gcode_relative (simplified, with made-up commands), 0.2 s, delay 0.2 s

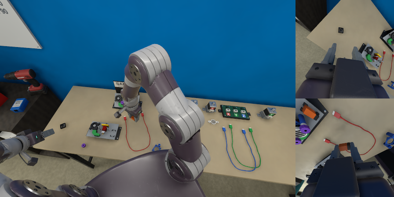R 388 -88 104, 0 -1 -100, -85 -53 1, 35. L 432 360 152, 59 -20 -78, -4 -98 22, 53. Base. Camera 12 -26 772, 57 -22 -79, -37 -93 0

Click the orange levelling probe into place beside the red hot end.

T1 G91 G1 X-4.9 Y45.2 Z4.6 A-0.1 B0.0 C-19.5 S24.9
T2 G91 G1 X0.4 Y0.4 Z-0.3
